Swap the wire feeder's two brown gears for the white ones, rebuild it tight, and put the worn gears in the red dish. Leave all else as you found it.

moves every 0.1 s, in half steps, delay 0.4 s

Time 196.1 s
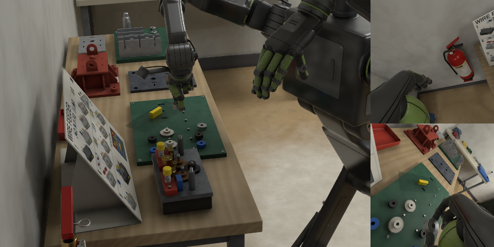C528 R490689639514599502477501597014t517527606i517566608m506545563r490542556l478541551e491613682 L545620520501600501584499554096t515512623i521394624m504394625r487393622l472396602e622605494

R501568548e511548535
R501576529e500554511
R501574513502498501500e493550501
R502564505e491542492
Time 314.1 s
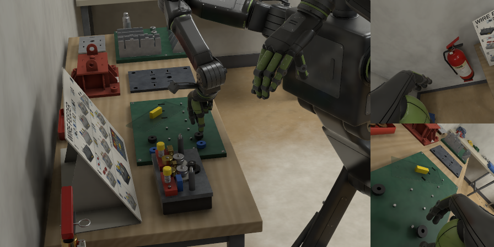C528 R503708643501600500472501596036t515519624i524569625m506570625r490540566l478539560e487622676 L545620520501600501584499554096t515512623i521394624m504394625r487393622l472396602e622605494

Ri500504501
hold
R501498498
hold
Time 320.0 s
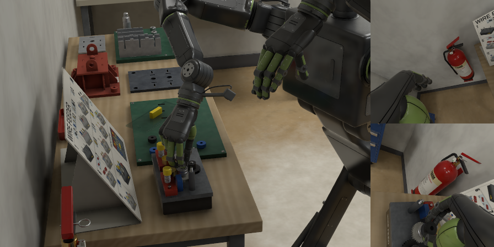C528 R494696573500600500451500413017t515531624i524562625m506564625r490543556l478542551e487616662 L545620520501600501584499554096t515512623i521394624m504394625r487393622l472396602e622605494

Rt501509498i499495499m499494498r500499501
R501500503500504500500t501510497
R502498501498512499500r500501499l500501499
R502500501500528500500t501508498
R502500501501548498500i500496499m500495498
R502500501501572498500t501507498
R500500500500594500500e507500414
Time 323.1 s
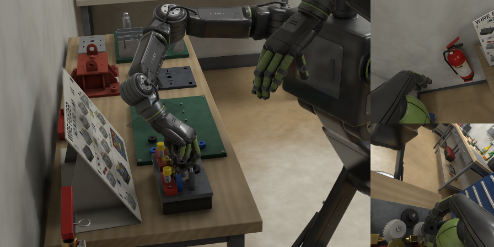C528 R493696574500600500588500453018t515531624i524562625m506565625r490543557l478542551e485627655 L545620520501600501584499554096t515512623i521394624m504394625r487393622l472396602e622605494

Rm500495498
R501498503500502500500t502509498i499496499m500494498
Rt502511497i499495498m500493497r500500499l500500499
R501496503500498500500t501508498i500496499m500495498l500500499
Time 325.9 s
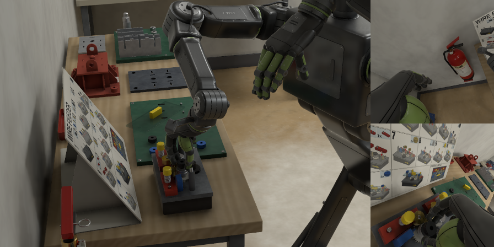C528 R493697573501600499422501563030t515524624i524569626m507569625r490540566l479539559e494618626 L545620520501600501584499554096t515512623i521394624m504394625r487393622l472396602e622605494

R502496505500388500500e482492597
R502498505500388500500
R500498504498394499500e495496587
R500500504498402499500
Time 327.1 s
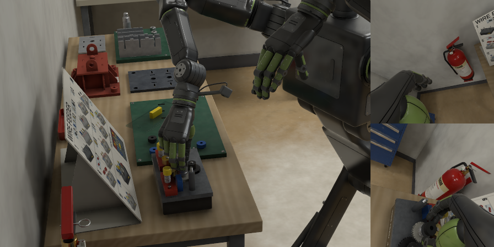C528 R494696573500600500467500406030t515524624i524569626m507569625r490540566l479539559e489611662 L545620520501600501584499554096t515512623i521394624m504394625r487393622l472396602e622605494

R501500503500524500500t501509498i499496499m499496499r500500499
R501500503500538500500t502518494i499492497m499492496r500500497l500500498
R500498500500556500500m499491496l501500497
R500498500500578500500t501515495i499492497m500490496r500500497
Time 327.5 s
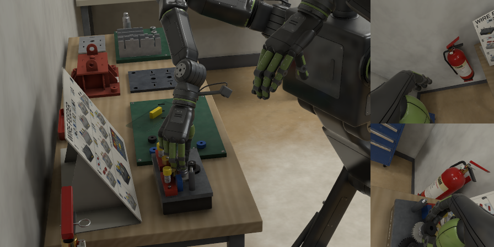C528 R494696573501600500462501408021t515529625i524564626m507566626r490540566l479539559e488612663 L545620520501600501584499554096t515512623i521394624m504394625r487393622l472396602e622605494

R500498500500598500500i499492498r500500497l501501497
R498498499500612500500t501516495r500500497
R497498501500616500500t502519494i499491498m499489496r500500497l500500498e517508396
R499498502500618500500t502520493i498491497m499489496r500500497l500500498
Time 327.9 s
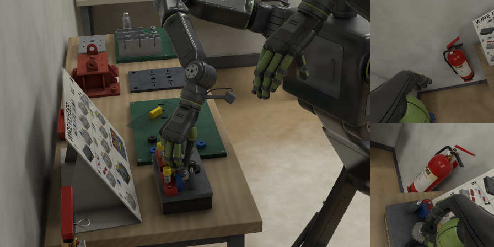C528 R494697573501600501429501430017t515532624i524563625m506565625r490540563l479539557e487615656 L545620520501600501584499554096t515512623i521394624m504394625r487393622l472396602e622605494

R499498502500616500500i498492497l500500498e530504406
R498498504501616498500t502516495i499494498m500491497r500501498l500501498
R498496504501616498500t502514496m500492497
R498498506501616498500t501513496i499495498l500501499
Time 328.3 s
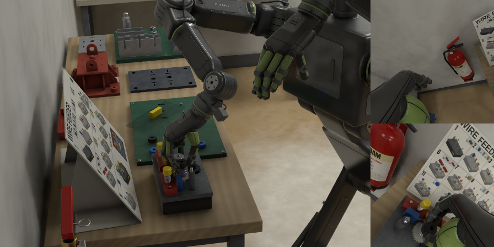C528 R494697573502600500400502506017t515531624i524561625m506564625r490540559l479540554e490618636 L545620520501600501584499554096t515512623i521394624m504394625r487393622l472396602e622605494

R499498506500616500500t501512496m499493497r499501499l500501499
R499498506500614500500t501511497i499496499e511528470
R500498504500614500500t501512497r500501499l500501499
R502498505498616499500t501516495i499494498m500492497r500502499
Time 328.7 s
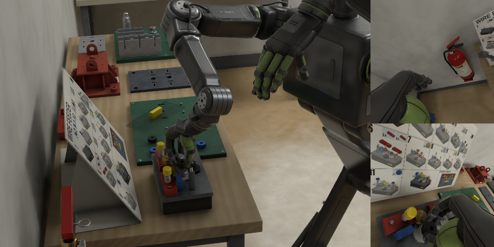C528 R493697573502600499440502580017t515531624i524562625m507564625r490541557l479541552e495622623 L545620520501600501584499554096t515512623i521394624m504394625r487393622l472396602e622605494

R502498505498614499500
R502498505499614497500t501515495e484520526
R502498505499616497500
R502498505498616499500t500513496i499495499m500493498
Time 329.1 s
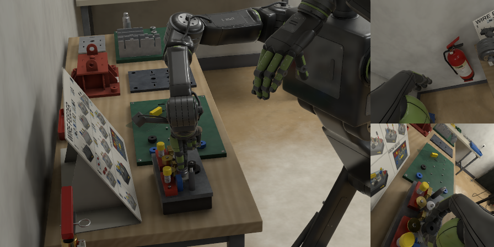C528 R492697573501600498521501598017t515531624i524562625m506564625r490542556l478542551e495629619 L545620520501600501584499554096t515512623i521394624m504394625r487393622l472396602e622605494

R504498506500614500500t500510497i499496499m500494498
R505498504500614500500
R503498503498616499500e474490600
R503498503498616499500t501512497
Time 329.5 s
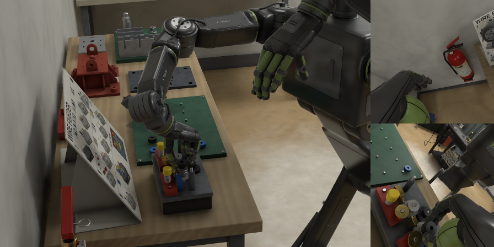C528 R493696573500600498588501548017t515531624i523562625m506565625r490543556l478542551e490632629 L545620520501600501584499554096t515512623i521394624m504394625r487393622l472396602e622605494

R504498502498616499500
R502498501498612499500t501513496m499493497e500462585
R502498501498604499500t502515495i499495498m499492497
R502496501498592499500i499494498
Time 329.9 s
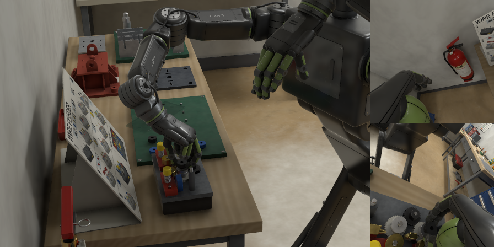C528 R493696574499600499594500465018t514531624i523562625m507565625r490543556l478542551e485630650 L545620520501600501584499554096t515512623i521394624m504394625r487393622l472396602e622605494

R502496501496558498500t502515495m500491496
Rt502517495i499492498m500489496
R500496500t502515495i499493498m500491496
Rt501512497i500495499m500492498
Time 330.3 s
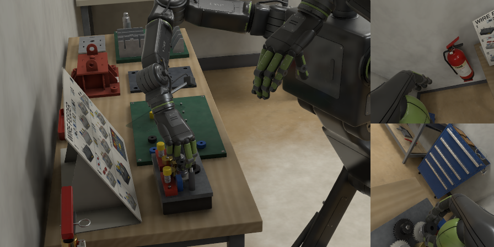C528 R494696574500600500543500410017t514532624i523562625m506565625r490543556l478542551e486619663 L545620520501600501584499554096t515512623i521394624m504394625r487393622l472396602e622605494

Rt501511497
Ri499496499m500493498
R502498501500496500500t500506498i499498499m500496498
R501498503500488500500t500501500i499500500m500500499
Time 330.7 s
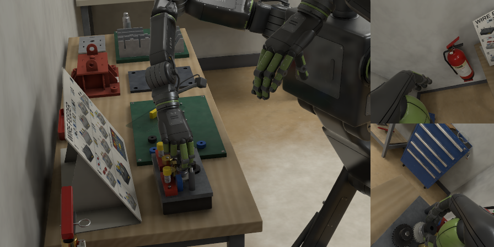C528 R494696574501600499535499406018t514531624i524562625m507565626r490543556l478542551e487617664 L545620520501600501584499554096t515512623i521394624m504394625r487393622l472396602e622605494

R499498502502466501500t500498500i500502500m500503500
R499498502501430503500t500496500i500504500m500504500
R498500504499404502500m500504500
R501500503500390500500i500502500m500502500
R501500503502386501500
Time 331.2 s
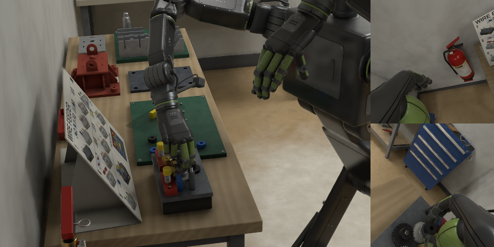C528 R494696574500600499546499411020t515530624i523564625m507566625r490543556l478542551e486620664 L545620520501600501584499554096t515512623i521394624m504394625r487393622l472396602e622605494

R502498501502384501500t500499500i500501500r500499501l500499501
R502498501502384501500i500502500r500499502
R502498501501384503500t500498500r500498506l501498505
R500498500501386503500r500499504l501499503e535496404
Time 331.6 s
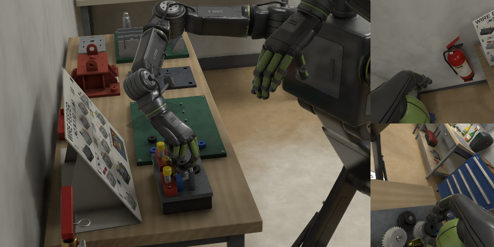C528 R493696574500600498595500468027t515526624i523567625m507569625r490543556l478542551e485631649 L545620520501600501584499554096t515512623i521394624m504394625r487393622l472396602e622605494

R500498500501384503500r500499507l501499506
R499498502501384503500
R499498502501386503500r500499503l500499504
R499498502500384504500r500500502
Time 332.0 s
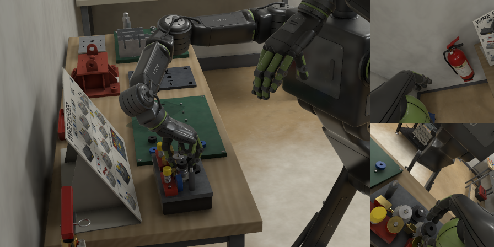C528 R493697573501600497587500549029t515525624i523569625m507569625r490541561l479540555e490632629 L545620520501600501584499554096t515512623i521394624m504394625r487393622l472396602e622605494

R500498500500384504500
R500498500501386503500
R502498501501386503500e502458512
R501498503499386502500
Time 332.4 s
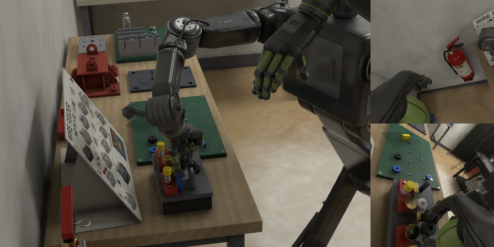C528 R493697573502600498520502598030t515524624i523569625m507569625r490540565l479539559e495629620 L545620520501600501584499554096t515512623i521394624m504394625r487393622l472396602e622605494

R501496503500386500500
R504496502500388500500
R504498502499388502500
R503498503499386502500
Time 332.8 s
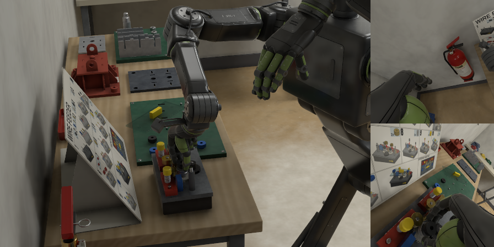C528 R493697573502600499439502579030t515524624i523569625m507569625r490540566l478539559e495621622 L545620520501600501584499554096t515512623i521394624m504394625r487393622l472396602e622605494

R503498503500384500500
R503498503500386500500
R502498505499388502500e486490598
R502498505497390501500
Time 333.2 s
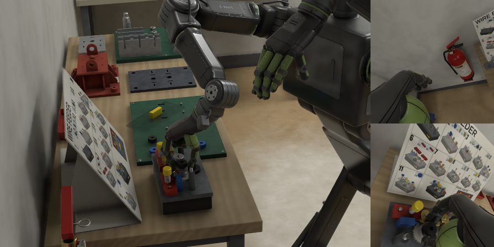C528 R493697573502600500400502507030t515524624i523569625m507569625r490541566l478539559e491615635 L545620520501600501584499554096t515512623i521394624m504394625r487393622l472396602e622605494

R500498504498398499500
R498498504498408499500
R497496501498440499500m500501500
R498496499498476499500
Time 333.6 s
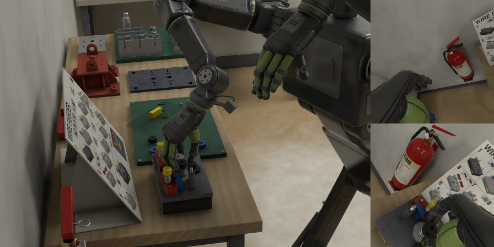C528 R495697573501600501428501430030t515524624i523569625m507569625r490541566l478539559e488613655 L545620520501600501584499554096t515512623i521394624m504394625r487393622l472396602e622605494

R502498501500496500500
hold
Rt500502500i500497500m500496500
R499498502500504500500t500504500i500496500m500495500
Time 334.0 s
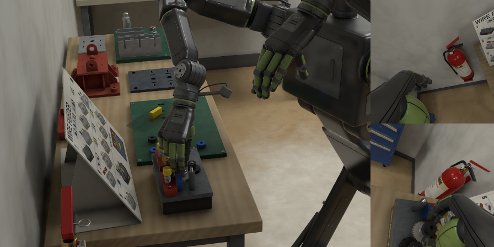C528 R494696573501600500467500406030t515524624i523569625m507569625r490541566l478539559e489611663 L545620520501600501584499554096t515512623i521394624m504394625r487393622l472396602e622605494

R499498502500508500500i500496500m500495500
R501500503500518500500t500503500i500496500m500497500e492522503
R501500503498528499500t500503500m500500499
R501500503498546499500t501510497i499495498m499493497r500500499l501500499
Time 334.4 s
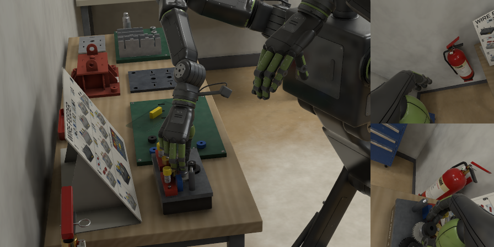C528 R494697573501600500466501406025t515526624i523566625m507566625r490540566l478539559e488611662 L545620520501600501584499554096t515512623i521394624m504394625r487393622l472396602e622605494

R501498503500564500500t503525491i498488496m499486494r500500497l501501498
R500498500502586501500t503528489i498486495m499484493l501500497
R498498499501604498500t502521492i499488496m499486494r500500497l501500497e507502407
R498498499500616500500t502522492m499486495r500500497l500500498
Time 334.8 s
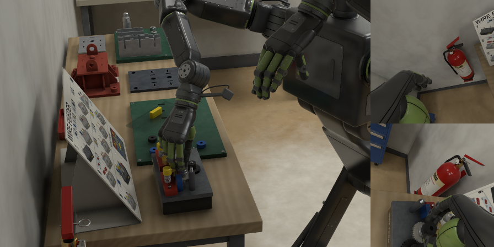C528 R494697573501600500447500415020t515530624i524563625m507566625r490540566l479539559e487616662 L545620520501600501584499554096t515512623i521394624m504394625r487393622l472396602e622605494

R499498502500616500500r500500497l500500498
R499498502500616500500m500487495r500500497l500500498e524508404
R497498501501618498500t502521492i498492497m500488495r500500497l500501498
R498498504501616498500t501518494i498493498m500490496l500501498
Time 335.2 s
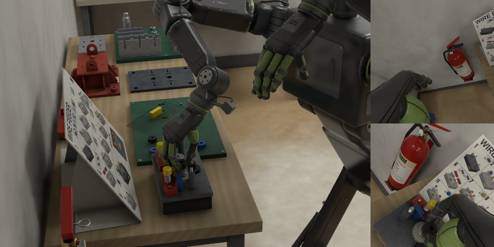C528 R494697573502600500404502472017t515531624i524561624m506564625r490540562l479539556e488617645 L545620520501600501584499554096t515512623i521394624m504394625r487393622l472396602e622605494

R498498504501618498500t501516495i498494499m500491497r500501497l500501498e521528442
R498498504501616498500t501515496i499495499l500501498
R498498504500614500500t501513496m500492497e516524463
R500498504500616500500t500511497i499496498m500493497r499501499l500501499
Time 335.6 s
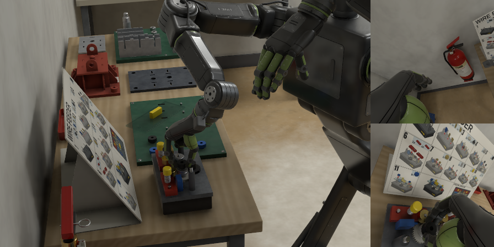C528 R493697573502600499416502555017t515531624i524561624m506564625r490540559l479540553e493621627 L545620520501600501584499554096t515512623i521394624m504394625r487393622l472396602e622605494

R500498504498614499500t500509498i499497499m500494498
R500498504498614499500t500508498i499498499r499501499
R499498506498614499500t500510497i499496499m500493497r500501499
R500498504498616499500
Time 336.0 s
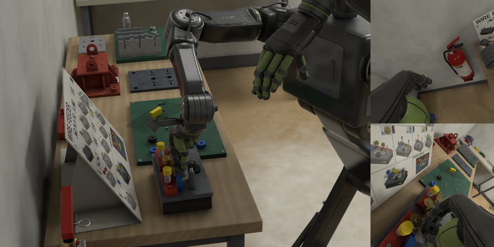C528 R493697573501600499487501599018t515530624i523562625m506564625r490541557l478541551e496626619 L545620520501600501584499554096t515512623i521394624m504394625r487393622l472396602e622605494

R502498505498616499500t501511497e473510552
R502498505498616499500t501512496i500495498m499492497r500501500
R502498505499616497500t501513496m499491497
R502498505499616497500t501514496i499495498
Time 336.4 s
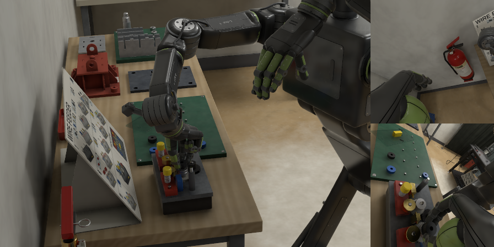C528 R493697573500600498566501575018t514530624i523562625m507564625r490542556l478542551e493632623 L545620520501600501584499554096t515512623i521394624m504394625r487393622l472396602e622605494

R503498503500616500500t502516495i499494498m500490496
R503498503500614500500t502517494i499493498m500489496e486480603
R501498503498614499500
R501498503497608501500
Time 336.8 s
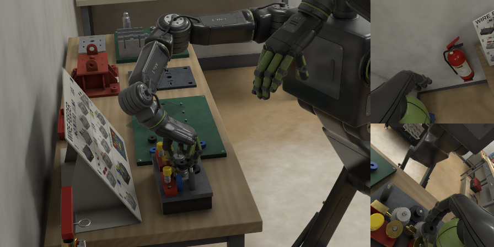C528 R493697574500600499600500498018t514530624i524562624m506564625r490543556l478542551e486632641 L545620520501600501584499554096t515512623i521394624m504394625r487393622l472396602e622605494

R503498503497600501500e510440557
R504496502497580501500t501515495
R501496503498542499500
R501496503t501513496i499494498m499490496
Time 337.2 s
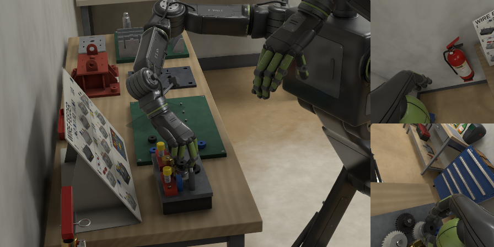C528 R494697573500600500566500425017t515531623i524562625m507565626r490543556l478542551e485627661 L545620520501600501584499554096t515512623i521394624m504394625r487393622l472396602e622605494

Rt501509498i499497499m499492497
Rt501508498
hold
Ri499497499m500493497
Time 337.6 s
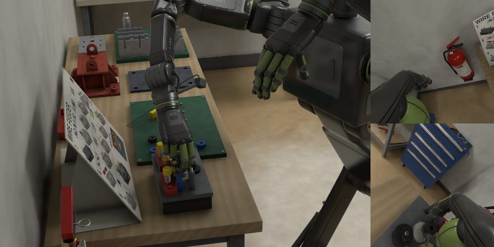C528 R494697573501600499534499406017t514531623i524562625m507565626r490543556l478542551e487618665 L545620520501600501584499554096t515512623i521394624m504394625r487393622l472396602e622605494

R501498503499494502500t500503499i500499500m500497499
R500498504499484502500t500499500i500501500m500501500
R500498504502454501500t500497500i500503500m500503500
R498500504502420501500t500496500i500504500m500504500
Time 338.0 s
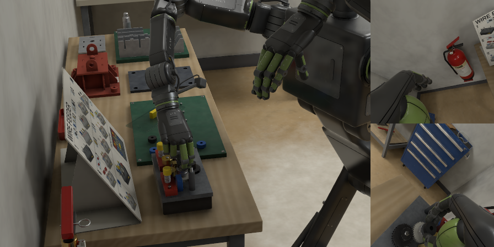C528 R494697573501600499535499406018t515530624i524562625m507565626r490543556l478542551e487618665 L545620520501600501584499554096t515512623i521394624m504394625r487393622l472396602e622605494

R498500504502398501500
R501500503500390500500t500498500
R502498501500384500500
R502498501500384500500m500501500
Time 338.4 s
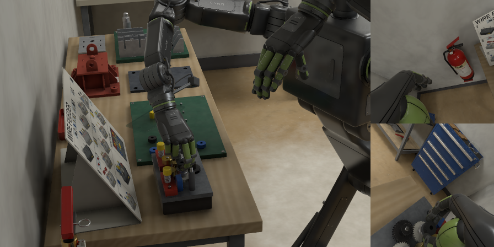C528 R493697574499600499564500423024t515528624i524566625m507568626r490543556l478542551e485626662 L545620520501600501584499554096t515512623i521394624m504394625r487393622l472396602e622605494

R502498501501384503500i500501500r500500503l500499501
R501498503501386503500t500499500m500500499r500498506l501498505
R500498500501384503500r500499504l500499504
R500498500501384503500t500499501i500501500r500498506l500499503
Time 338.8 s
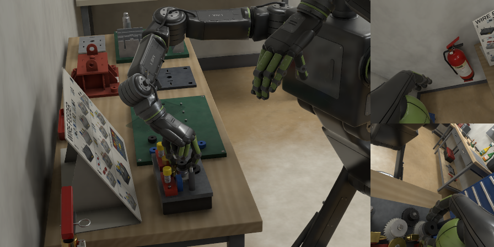C528 R493697574501600498600499495028t515526624i524567625m507570626r490543556l478542551e486633642 L545620520501600501584499554096t515512623i521394624m504394625r487393622l472396602e622605494

R499498502500384504500l501498503e530478441
R499498502500384504500r500498503
R499498502500386504500r500500502l501499502
R502498501501384503500l500500501
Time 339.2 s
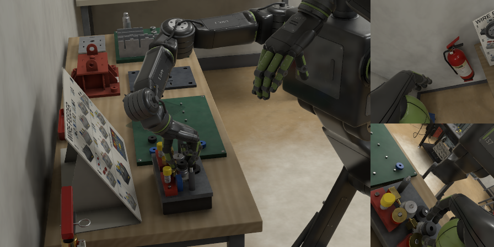C528 R493697573502600497570501571029t515525624i524568625m507570625r490541562l478540555e492633624 L545620520501600501584499554096t515512623i521394624m504394625r487393622l472396602e622605494

R500498500501384503500
R502498501501386503500l500501501
R501498503499386502500
R501496503499386502500l500501501
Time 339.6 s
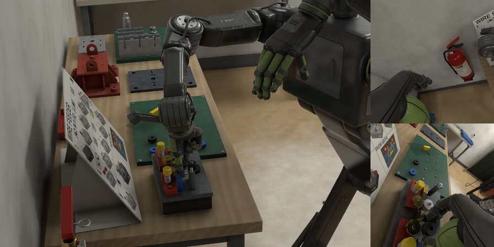C528 R493697573502600498492502600030t515525625i524569625m507570625r490540565l479538558e495627620 L545620520501600501584499554096t515512623i521394624m504394625r487393622l472396602e622605494

R503498503499386502500
R504498502500386500500
R503498503500386500500e481474575
R503498503499388502500
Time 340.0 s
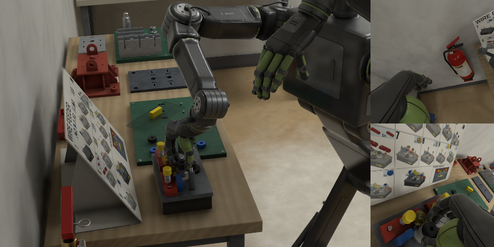C528 R493697573502600499420502560030t515525625i524569625m507570625r490541566l479539559e493620626 L545620520501600501584499554096t515512623i521394624m504394625r487393622l472396602e622605494

R503498503499386502500
R502498505500386500500
R502498505500394500500e493496591
R500498504498402499500
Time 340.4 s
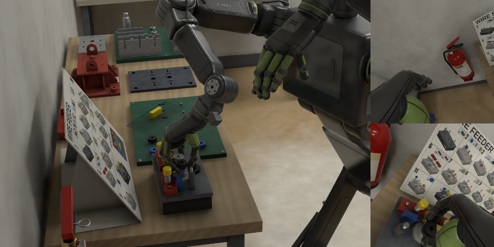C528 R494697573502600500402502479030t515525625i524569625m507570625r490541566l479539559e489614641 L545620520501600501584499554096t515512623i521394624m504394625r487393622l472396602e622605494

R499496502498416499500m500501501
R498496499498450499500
hold
hold
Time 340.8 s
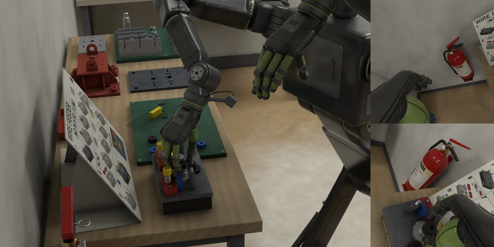C528 R494697574501600501447502415029t515525625i524569625m506567624r490541566l479539559e488613660 L545620520501600501584499554096t515512623i521394624m504394625r487393622l472396602e622605494

hold
R501498503
hold
hold
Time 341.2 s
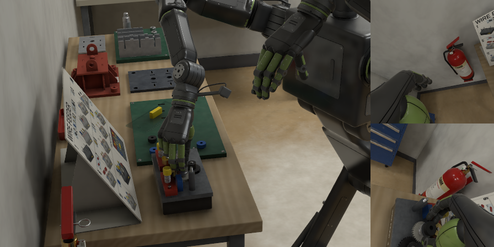C528 R494697573501600501467501406030t515525625i524569625m506569625r490541566l479539559e488612663 L545620520501600501584499554096t515512623i521394624m504394625r487393622l472396602e622605494

R500498504
Re501496498
R501498503
hold
Rt500502500m500498500
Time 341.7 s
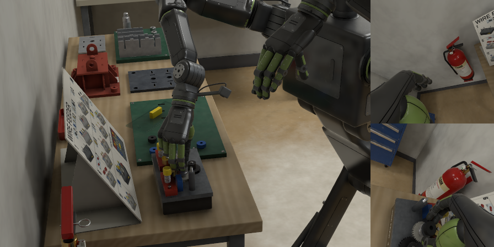C528 R494697573501600500466501406030t515525625i524569625m506569626r490541566l479539559e488612663 L545620520501600501584499554096t515512623i521394624m504394625r487393622l472396602e622605494

R502500501499502502500t500506500i500496500m500494500
R502500501497506501500
R502500501498514499500i500496500e493522506
R504498502500524500500t501503499i500499500m500497499
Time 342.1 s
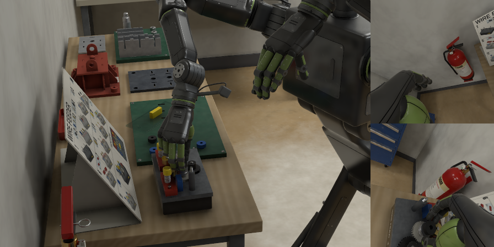C528 R494697574501600500466501406030t515525625i524569625m506569626r490541566l479539559e488611663 L545620520501600501584499554096t515512623i521394624m504394625r487393622l472396602e622605494

R504498502500542500500t502513496i499496499m499493497r500500498l500500498
R502498501501560498500t503521492i498492497m499489495r500500497l501500497
R500500500501582498500t502519493m499488495
R500498500500602500500t502519493i499491497m500487495r500500497l501501497
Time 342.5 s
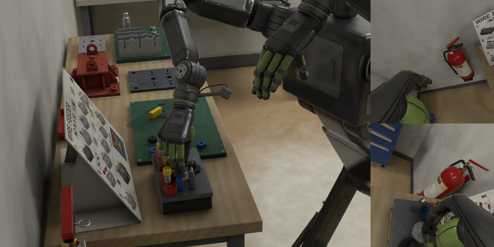C528 R494697573501600500459500409021t514529625i524565625m507565626r490541566l479539559e487615663 L545620520501600501584499554096t515512623i521394624m504394625r487393622l472396602e622605494

R498498499500612500500t501522492i499490497m500486494r500500497
R498498499500616500500t502525491i499489497m500485494l500500498e517510396
R498498499501616498500i499491497m499486494r500500497l500500498e527500398
R497498501501616498500t502523492i499492498m499487495l500500498
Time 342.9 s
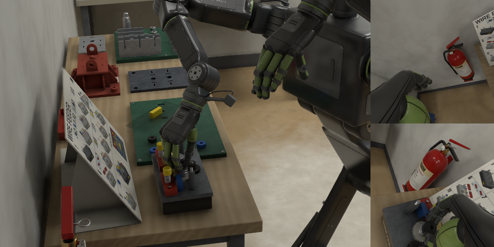C528 R494697573502600500420502440017t516532624i523564624m506565625r490540563l479539557e487618651 L545620520501600501584499554096t515512623i521394624m504394625r487393622l472396602e622605494

R497498503501616498500t502520493i499494498m499489496r500501497l500501498
R497498503501618498500t502517495i499496499m500490497l500501498
R497498503501618498500t501515496i499496499m500492497r500501498e520526448
R498498506501616498500t501513496i499497499l500501499
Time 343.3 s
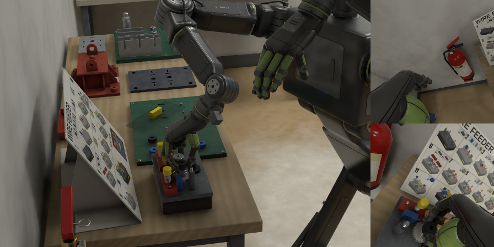C528 R493697573502600499402502520017t515532624i524562624m506564625r490540560l479540554e491619632 L545620520501600501584499554096t515512623i521394624m504394625r487393622l472396602e622605494

R498498506501616498500t501511496i499498499m500493497r499501499e516512468
R499498506498616499500t501509498i499499500m500494498
R500498504498618499500r499501499e499520497
R499498506499618497500t501514496i499496499m500491497
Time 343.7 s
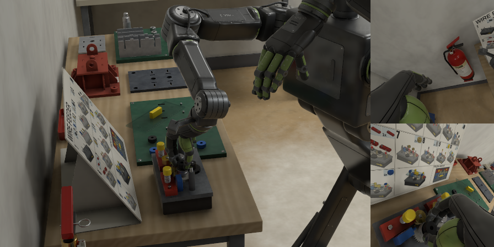C528 R493697573502600499452502588018t514531624i524563625m506565626r490541557l478541551e495626621 L545620520501600501584499554096t515512623i521394624m504394625r487393622l472396602e622605494

R499498506498616499500t501516495i500495499
R501498507498616499500t501514496i500496499r500501500
R502498505498616499500t501512496i500498499m500493497
R502500505499616497500t502510497i499499499m500494497
